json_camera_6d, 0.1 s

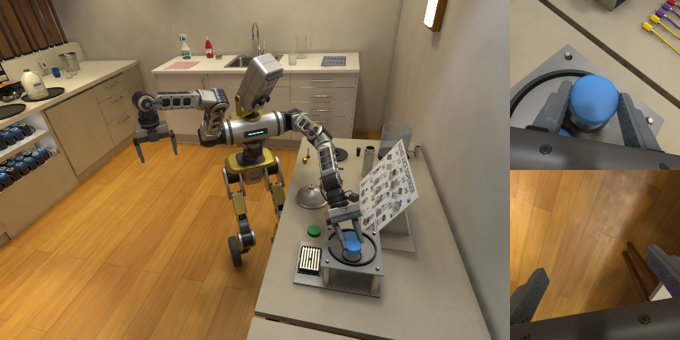R -357 -55 1117, 8 83 55, 93 -25 25, 110. L 319 238 984, 26 93 -27, -96 21 -18, 51. Base. Camera 941, -8 -83 -55
{"right": {"position": [-0.357, -0.055, 1.117], "rotation": [-0.350, -0.493, 0.796, 0.934, -0.254, 0.253], "gripper": 0.110}, "left": {"position": [0.319, 0.238, 0.984], "rotation": [0.112, -0.308, -0.945, -0.960, 0.212, -0.183], "gripper": 0.051}, "base": [0.000, 0.000, 0.000]}

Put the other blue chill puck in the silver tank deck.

{"right": {"position": [-0.357, -0.055, 1.117], "rotation": [-0.350, -0.493, 0.797, 0.934, -0.254, 0.252], "gripper": 0.110}, "left": {"position": [0.319, 0.242, 0.987], "rotation": [0.111, -0.310, -0.944, -0.960, 0.212, -0.183], "gripper": 0.041}, "base": [0.000, 0.000, 0.000]}
